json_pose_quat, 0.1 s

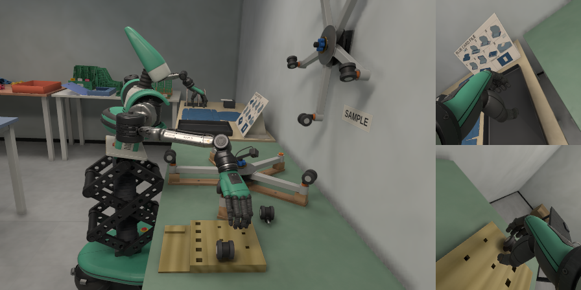R 245 -827 121, -2 -8 -100, 5 -100 8, 56, tips 15 11 125, 21 82 125, 4 82 125, -13 83 122, -28 85 110. L 479 400 206, 0 -1 -100, -100 9 0, 54, tips 15 -12 124, 21 -81 125, 4 -82 126, -12 -82 121, -27 -84 110. Base. Camera -95 -1515 590, 34 89 -31, 94 -34 6
{"right": {"position": [0.245, -0.827, 0.121], "rotation": [0.039, 0.999, 0.027, -0.010], "gripper": 0.056, "thumb": [0.015, 0.011, 0.125], "index": [0.021, 0.082, 0.125], "middle": [0.004, 0.082, 0.125], "ring": [-0.013, 0.083, 0.122], "little": [-0.028, 0.085, 0.110]}, "left": {"position": [0.479, 0.400, 0.206], "rotation": [0.003, 0.673, -0.740, 0.002], "gripper": 0.054, "thumb": [0.015, -0.012, 0.124], "index": [0.021, -0.081, 0.125], "middle": [0.004, -0.082, 0.126], "ring": [-0.012, -0.082, 0.121], "little": [-0.027, -0.084, 0.110]}, "base": [0.000, 0.000, 0.000]}

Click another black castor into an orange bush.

{"right": {"position": [0.218, -0.848, 0.122], "rotation": [0.059, 0.997, -0.057, -0.014], "gripper": 0.057, "thumb": [0.015, 0.010, 0.125]}, "left": {"index": [0.021, -0.082, 0.125], "middle": [0.005, -0.082, 0.125]}}
